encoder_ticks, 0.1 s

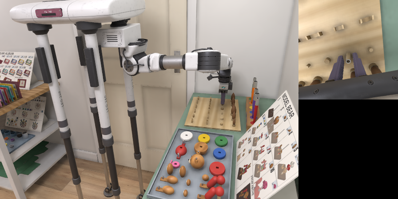R joints 17 97 -106 105 -87 73 -93, 649 275 35, 0 1 -100, 1 100 1, 23. Torso joints 643. Base. Camera 685 -1002 615, -33 85 -41, 94 33 -6
2237,3157,847,3240,1062,2874,993,23,643,0,0,2048

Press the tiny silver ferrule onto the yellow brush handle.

2237,3157,847,3240,1062,2874,993,0,643,0,0,2048
